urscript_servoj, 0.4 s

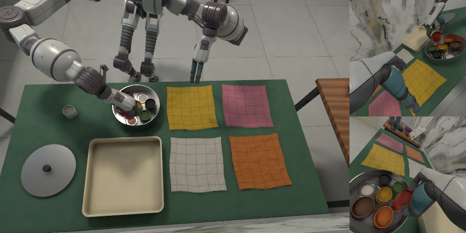R joints 132 17 -94 87 106 -52 -16, 737 210 916, -1 1 -100, 12 99 1, 33, tips 22 21 153, 22 92 154, 9 56 78. L joints 27 65 50 136 79 -103 26, 478 480 1010, 0 0 -100, -100 0 0, 119, tips 21 13 152, 30 -130 154, 6 -130 154. Torso joints 288. Base. Camera 1148 477 1850, -43 -5 -90, -22 97 5
servoj([2.3118, 0.2882, -1.6396, 1.5234, 1.8560, -0.9082, -0.2756]) # right
rq_move(185) # right
set_thumb([0.022, 0.021, 0.153]) # right
set_index([0.022, 0.092, 0.154]) # right
set_middle([0.009, 0.056, 0.078]) # right
servoj([0.4665, 1.1384, 0.8670, 2.3665, 1.3721, -1.7918, 0.4504]) # left
rq_move(0) # left
set_thumb([0.021, 0.013, 0.152]) # left
set_index([0.030, -0.130, 0.154]) # left
set_middle([0.006, -0.130, 0.154]) # left
set_torso([0.288])
set_base([0.000, 0.000, 0.0000])

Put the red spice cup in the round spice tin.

servoj([2.2681, 0.2840, -1.6485, 1.5207, 1.8219, -0.8856, -0.2882]) # right
rq_move(218) # right
set_thumb([0.023, 0.033, 0.152]) # right
set_index([0.023, 0.081, 0.153]) # right
servoj([0.4669, 1.1371, 0.8683, 2.3665, 1.3727, -1.7920, 0.4498]) # left
